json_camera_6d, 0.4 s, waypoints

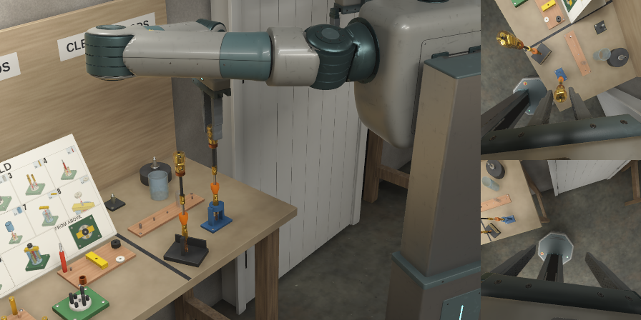R 308 -283 1688, 2 87 48, 92 -21 34, 128. L -72 -75 1661, 2 88 48, -48 -41 77, 40. Base. Camera 1032, -2 -87 -48
{"right": {"position": [0.308, -0.283, 1.688], "rotation": [-0.395, -0.438, 0.808, 0.918, -0.207, 0.337], "gripper": 0.128}, "left": {"position": [-0.072, -0.075, 1.661], "rotation": [-0.876, 0.245, -0.415, -0.481, -0.414, 0.773], "gripper": 0.040}, "base": [0.000, 0.000, 0.000]}

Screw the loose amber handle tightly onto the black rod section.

{"right": {"position": [0.308, -0.284, 1.688], "rotation": [-0.395, -0.438, 0.808, 0.918, -0.207, 0.337], "gripper": 0.128}, "left": {"position": [-0.071, -0.075, 1.660], "rotation": [-0.753, 0.328, -0.571, -0.658, -0.354, 0.664], "gripper": 0.040}, "base": [0.000, 0.000, 0.000]}
